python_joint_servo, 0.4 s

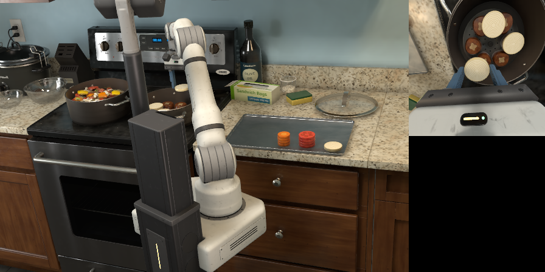R joints -55 35 69 0 77 33, 415 513 148, -1 -1 -100, -38 93 -1, 59. Torso joints 461. Base. Camera -996 -1084 923, 62 66 -43, 69 -71 -10
arm.servo_j([-0.966, 0.608, 1.206, -0.003, 1.343, 0.580])
arm.gripper.move(0.059)
torso.move(0.461)
base.move(0.000, 0.000, 0.000)

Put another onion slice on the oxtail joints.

arm.servo_j([-1.019, 0.728, 1.041, 0.000, 1.378, 0.651])
arm.gripper.move(0.057)
